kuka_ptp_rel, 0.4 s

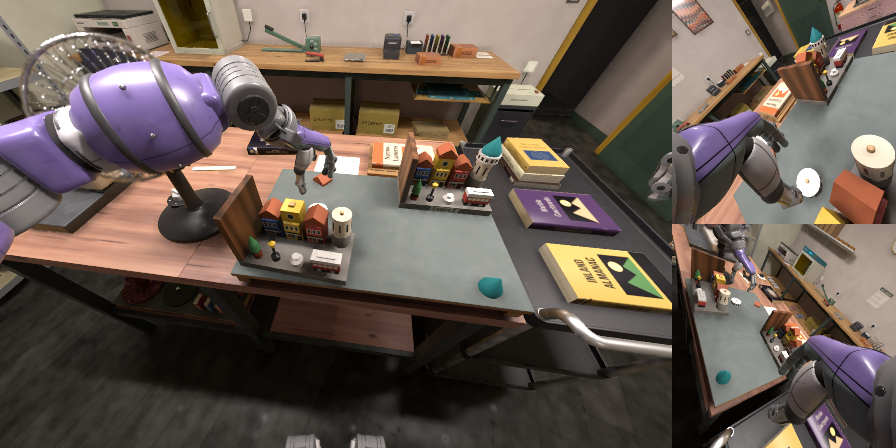R joints 120 106 -73 113 111 -81 -19, 329 -430 281, 0 0 -100, 88 48 0, 46, tips 15 16 124, 23 78 126, 7 77 125, -10 40 66. L joints 104 38 -81 101 71 -62 26, 541 44 160, 0 0 -100, -77 64 0, 63, tips 15 -7 124, 24 -86 125, 6 -86 125, -10 -40 66. Torso joints 478. Base. Head 0 49. Camera 141 0 466, 66 0 -75, 0 -100 0

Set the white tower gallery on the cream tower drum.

R: GRIP(46.6)
L: PTP_REL {A1 -5.79, A2 -0.20, A3 -1.66, A4 -1.63, A5 -5.21, A6 4.81, A7 -0.31}
L: GRIP(63.4)
